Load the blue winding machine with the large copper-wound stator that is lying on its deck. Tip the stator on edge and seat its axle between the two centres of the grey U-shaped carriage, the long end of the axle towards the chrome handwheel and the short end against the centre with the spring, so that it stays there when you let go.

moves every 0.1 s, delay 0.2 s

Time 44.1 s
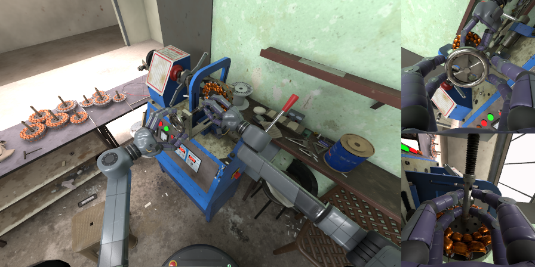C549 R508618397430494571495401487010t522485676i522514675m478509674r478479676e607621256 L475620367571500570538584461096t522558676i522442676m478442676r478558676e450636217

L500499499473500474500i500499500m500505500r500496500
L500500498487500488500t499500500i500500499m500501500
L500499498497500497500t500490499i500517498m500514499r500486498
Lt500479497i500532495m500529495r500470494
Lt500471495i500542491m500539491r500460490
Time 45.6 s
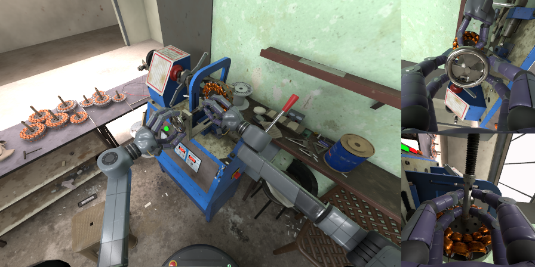C549 R508619397430494571495401487010t522485675i522514675m478509674r478479676e607621256 L475619367571499570511599490084t523550676i522447676m478449676r478548676e449636218

L501500496536500535500i500519499m500516499e496500498
L501500496536500535500t500490499r500485498e496500498
L501501496536501535500e496500498
L501501496536501535500e496500498
L500502496536500535500e497499497
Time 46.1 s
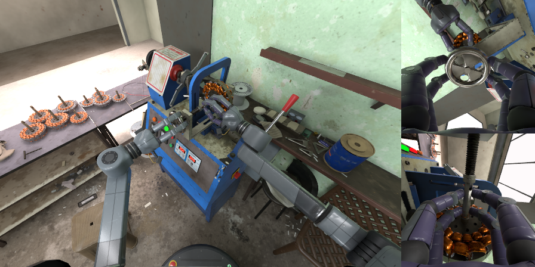C549 R508618397430494571495401487010t522485675i522515675m478509674r478479676e607621256 L475619368571500570450570551083t522550676i522448676m478450676r478548676e446636218

L500502496536500535500e497499497
Rt499526486i501467482m501475486r501542477 L500502496536500535500e497500497
L500502497536500535500t499488499i500518498r500483498e497500497
Ri501467482m501475486r501542477 L499502497536500535500
Rt499526487i501467483m501476487r501542478 L499502497535500535500r500481498
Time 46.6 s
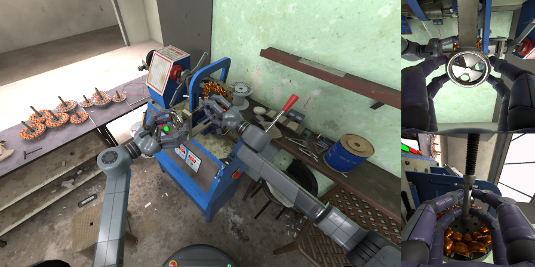C549 R508618397430494571495401487010t522485675i522515675m478509674r478479676e606621256 L476619367572500570431483571083t523551676i522449676m478451676r478549676e444636218

Rt499525487i501468483m501476487r501541478 L499502497535500534500m500516498r500482498e498500498
Ri501469484m501477488r501540479 L499502497536500534500
Rt499520491i501476489m501484492r501534484 L499502498536500535500i500518498r500481498
Rt499516493i501481492m502489495r501529488 L498501498536500535500e498499498
R500497498500500500500t500510496i501488496m501494497r501518494 L498501498536500535500
